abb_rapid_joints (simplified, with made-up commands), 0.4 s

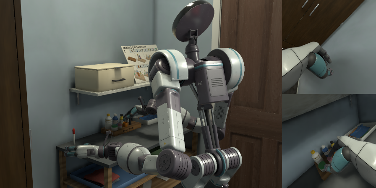R joints 40 18 -48 113 -10 -62 107, 684 116 128, 41 71 -58, 87 -50 2, 18, tips 21 31 153, 23 85 155, 8 55 93. L joints -27 15 22 126 -62 -52 172, 333 614 99, 91 38 -18, 37 -93 -9, 22, tips 21 -37 154, 30 -80 155, 6 -79 155. Torso joints 511. Base. Camera -1296 1068 718, 86 -47 -19, -48 -88 0
T_ROB_R: MoveAbsJ [39.7,17.6,-47.5,113.1,-9.7,-61.8,107.2], v10, fine, tool0;
T_ROB_R: g_MoveTo 18.2;
T_ROB_R: Set_thumb [21.3,31.2,153.0];
T_ROB_R: Set_index [22.8,85.1,154.8];
T_ROB_R: Set_middle [8.4,54.5,92.8];
T_ROB_L: MoveAbsJ [-27.5,15.0,21.7,126.2,-61.7,-51.6,172.4], v10, fine, tool0;
T_ROB_L: g_MoveTo 22.1;
T_ROB_L: Set_thumb [21.5,-36.8,153.6];
T_ROB_L: Set_index [29.7,-79.6,154.8];
T_ROB_L: Set_middle [5.7,-78.9,154.9];
Set_torso [511.4];
Set_base [0.0,0.0,0.0];

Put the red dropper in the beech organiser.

T_ROB_R: MoveAbsJ [40.0,12.0,-51.6,111.7,-12.1,-62.8,105.8], v300, fine, tool0;
T_ROB_R: g_MoveTo 18.5;
T_ROB_R: Set_thumb [21.2,31.3,153.0];
T_ROB_R: Set_index [22.0,85.0,154.6];
T_ROB_R: Set_middle [8.3,54.6,93.1];
T_ROB_L: g_MoveTo 22.2;
T_ROB_L: Set_thumb [21.5,-36.7,153.7];
T_ROB_L: Set_index [29.7,-79.4,154.9];
T_ROB_L: Set_middle [5.7,-78.1,154.6];
